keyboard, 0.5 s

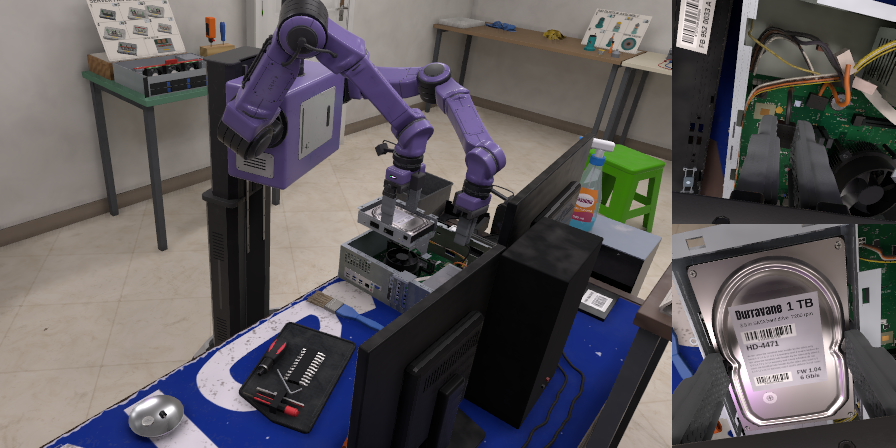R 194 598 1140, -1 100 0, 67 1 74, 89. L 367 677 1170, -10 99 -9, -66 -13 -74, 13. Base. Camera 1532, 3 49 87, 100 -7 0

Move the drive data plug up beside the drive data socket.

R> d56 f20 w54 z5 L> d7 r4 s4 k3 q1 j3 x4
